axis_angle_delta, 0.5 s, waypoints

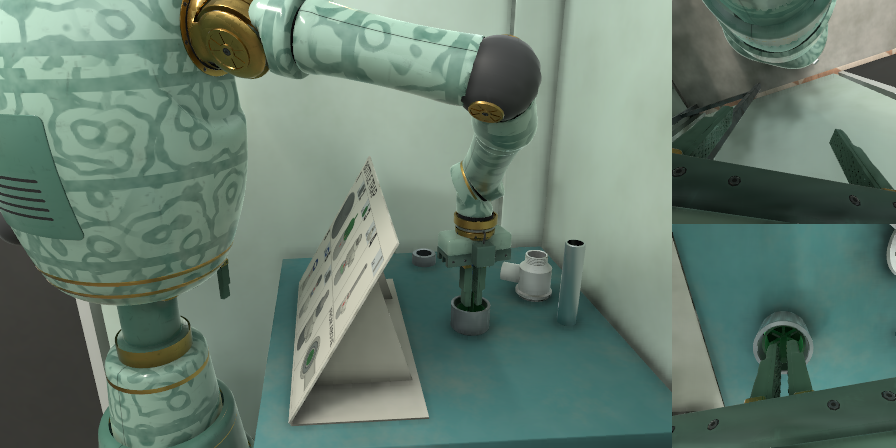R 290 -467 57, -1 0 -100, 67 -74 -1, 9. L 203 77 -3, 0 -1 -100, 0 100 -1, 110. Base. Camera -561 -718 537, 80 48 -36, 50 -86 -4

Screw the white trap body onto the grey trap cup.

right position: 0.2 0.0 0.7; rotation: 0.01 0.01 -1.00 1.0; gripper: 2.6
base: 0.0 0.0 0.0
